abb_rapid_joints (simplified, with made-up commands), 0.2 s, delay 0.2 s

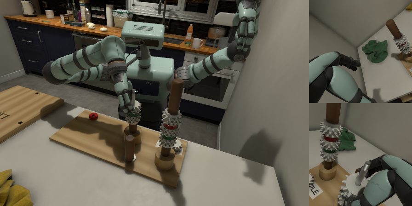R joints 121 49 -49 100 110 -107 121, 567 19 1048, 0 43 -90, 100 0 0, 45, tips 12 10 104, 18 67 105, 3 68 105. L joints 165 77 -77 67 160 -152 91, 493 307 1259, 0 0 -100, -100 0 0, 81, tips 13 10 103, 18 -89 104, 3 -90 105. Torso joints 74. Base. Camera 1020 103 1360, -84 -2 -54, -8 99 8
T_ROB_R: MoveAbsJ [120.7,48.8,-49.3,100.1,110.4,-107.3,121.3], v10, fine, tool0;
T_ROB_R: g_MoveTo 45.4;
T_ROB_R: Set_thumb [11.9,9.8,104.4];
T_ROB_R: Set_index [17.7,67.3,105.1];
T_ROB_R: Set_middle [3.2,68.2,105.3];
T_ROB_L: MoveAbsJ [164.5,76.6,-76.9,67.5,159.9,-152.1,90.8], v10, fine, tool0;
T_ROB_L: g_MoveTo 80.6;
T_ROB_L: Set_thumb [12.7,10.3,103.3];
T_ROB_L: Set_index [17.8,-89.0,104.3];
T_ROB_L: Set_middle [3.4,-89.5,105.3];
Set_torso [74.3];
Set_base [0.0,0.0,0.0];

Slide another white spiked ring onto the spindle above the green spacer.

T_ROB_R: MoveAbsJ [119.2,51.1,-47.9,101.3,111.5,-106.8,118.5], v80, fine, tool0;
T_ROB_R: g_MoveTo 51.2;
T_ROB_R: Set_thumb [11.6,7.0,104.4];
T_ROB_R: Set_index [17.8,71.1,105.2];
T_ROB_R: Set_middle [3.1,71.8,105.4];
T_ROB_L: MoveAbsJ [164.6,76.5,-77.0,67.5,160.0,-152.1,90.8], v10, fine, tool0;
